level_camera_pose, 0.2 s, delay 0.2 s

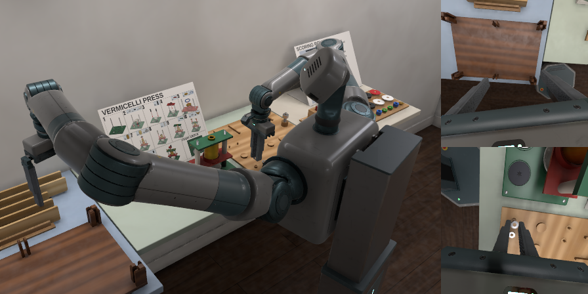R 168 1013 1461, 0 100 0, -61 0 79, 20. L -382 739 905, 0 100 0, 64 0 77, 128. Base. Camera 1080, 1 56 83, 100 -3 0
R542753615500600500439500579020 L404685476500600500564500577128 B500500500

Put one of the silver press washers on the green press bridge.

R532730612500600500439500579014
